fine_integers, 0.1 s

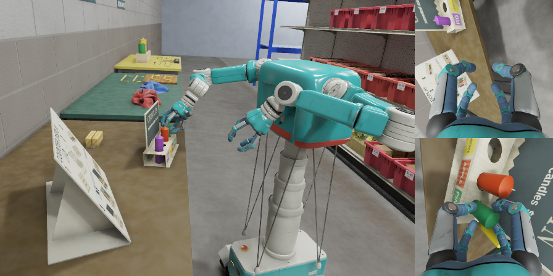R 562 -138 90, 60 0 -80, 59 -68 44, 40, tips 0 -26 122, 27 0 122, 0 27 123, -26 0 123. L 431 283 181, 51 -37 -78, -86 -27 -44, 44, tips 0 29 123, 28 0 123, 0 -28 123, -29 0 123. Base. Camera 830 1112 523, -32 -88 -35, -95 32 5
56206,-13800,9030,25357,11117,8390,3982,0,-2597,12208,2726,0,12236,0,2725,12317,-2558,0,12254,43146,28292,18094,-22332,18720,-10345,4357,0,2878,12342,2784,0,12265,0,-2819,12273,-2867,0,12321,0,0,0

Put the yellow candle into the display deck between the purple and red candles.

55613,-13538,11783,25342,11112,8396,3995,0,-2606,12206,2710,0,12227,0,2825,12317,-2758,0,12254,43134,28298,18100,-22332,18719,-10347,4327,0,2790,12280,2817,0,12274,0,-2790,12281,-2829,0,12266,16,0,1
